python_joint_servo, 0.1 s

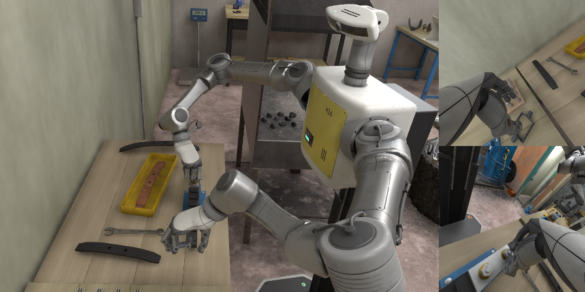R joints 54 67 -75 101 -63 55 99, 477 -200 151, 0 0 -100, -29 96 0, 2, tips 17 38 123, 20 63 123, 7 48 68, -11 46 60. L joints 73 72 -95 139 30 -63 92, 542 195 233, 0 0 -100, -98 18 0, 50, tips 13 -17 134, 26 -84 135, 7 -84 135, -11 -44 72. Torso joints 814. Base. Camera 624 850 939, -19 -83 -52, -98 19 5
right.servo_j([0.948, 1.176, -1.317, 1.755, -1.099, 0.958, 1.736])
right.gripper.move(0.002)
right.move_thumb(0.017, 0.038, 0.123)
right.move_index(0.020, 0.063, 0.123)
right.move_middle(0.007, 0.048, 0.068)
right.move_ring(-0.011, 0.046, 0.060)
left.servo_j([1.280, 1.262, -1.664, 2.421, 0.527, -1.100, 1.605])
left.gripper.move(0.050)
left.move_thumb(0.013, -0.017, 0.134)
left.move_index(0.026, -0.084, 0.135)
left.move_middle(0.007, -0.084, 0.135)
left.move_ring(-0.011, -0.044, 0.072)
torso.move(0.814)
base.move(0.000, 0.000, 0.000)

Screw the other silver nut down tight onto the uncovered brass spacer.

right.servo_j([0.938, 1.187, -1.318, 1.770, -1.102, 0.938, 1.756])
right.gripper.move(0.000)
right.move_thumb(0.017, 0.037, 0.122)
right.move_index(0.020, 0.065, 0.123)
left.servo_j([1.281, 1.262, -1.664, 2.424, 0.526, -1.103, 1.606])
left.move_middle(0.007, -0.085, 0.135)
